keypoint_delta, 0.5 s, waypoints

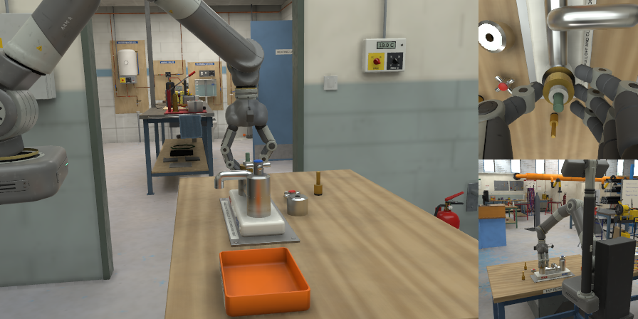R 18 226 1115, 0 100 0, -100 0 -3, 40, tips 0 -33 175, 30 31 178, 0 31 179, -30 31 178. Camera 349, 0 19 98, 100 3 0

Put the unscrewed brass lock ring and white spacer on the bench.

R501501498517500500482500501t500492501i500500500m500509499r500500500
